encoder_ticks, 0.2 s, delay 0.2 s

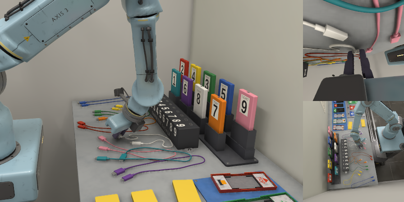R joints 14 48 24 124 16 34 29, 413 128 823, -30 47 -83, -83 -56 -1, 14. Torso joints 521. Base. Camera 254 -732 1212, 27 91 -31, 96 -27 3
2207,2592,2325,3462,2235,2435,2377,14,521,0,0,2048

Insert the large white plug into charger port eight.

2065,2486,2220,3462,2128,2438,2443,0,521,0,0,2048
